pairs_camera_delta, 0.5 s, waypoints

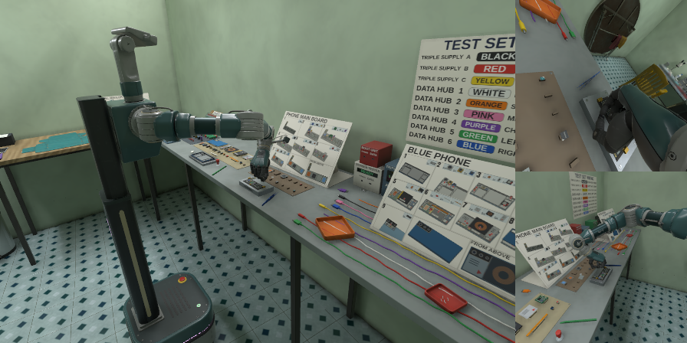R 31 42 1266, 6 94 34, -32 34 -88, 2, tips 18 34 106, 18 58 108, 6 43 70, -10 40 62, -21 40 56. Base. Camera 565, -5 -92 -39

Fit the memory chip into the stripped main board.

position x=-52 y=+2 z=+7 rotation rx=+1.8 ry=+29.1 rz=+12.9 grip=-2 thumb thumb_x=+0 thumb_y=+2 thumb_z=-1 index index_x=+0 index_y=-2 index_z=+0 middle middle_x=+0 middle_y=+0 middle_z=+0 ring ring_x=+0 ring_y=+0 ring_z=+1 little little_x=+0 little_y=+0 little_z=+1 | base forward=+0 left=-1 turn_left=+0.0
